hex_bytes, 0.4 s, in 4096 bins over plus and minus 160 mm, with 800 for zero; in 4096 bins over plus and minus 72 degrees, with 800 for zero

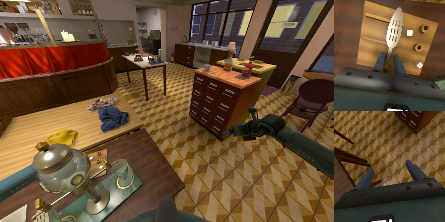R 349 443 414, -5 81 58, 100 0 9, 89. L -478 631 312, -11 96 27, 92 0 38, 25. Base. Head 0 36. Camera 1439, 0 59 81, 100 0 0

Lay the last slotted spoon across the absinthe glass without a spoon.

80080080080080080031F7D78038C8800800800C5E800800800800800
